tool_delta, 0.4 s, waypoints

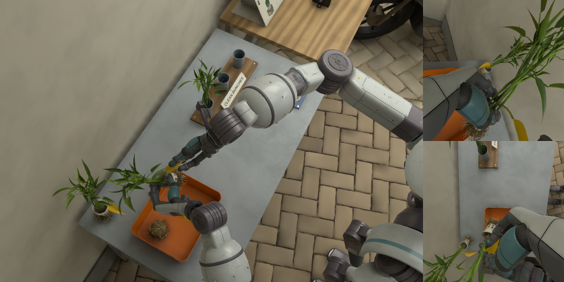R -90 1229 524, -81 45 -38, 34 88 32, 32, tips 21 31 153, 30 84 155, 6 84 154. L -149 1323 496, -29 29 91, 73 -55 40, 19, tips 21 -38 153, 34 -76 155, 9 -78 154. Base. Camera 1598, 1 90 44, 100 -2 0

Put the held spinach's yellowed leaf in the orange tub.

R500496522501501500488t500506500i500492500m500494500 L500501499500500500485t505469489i497517494m499514494 B500500500
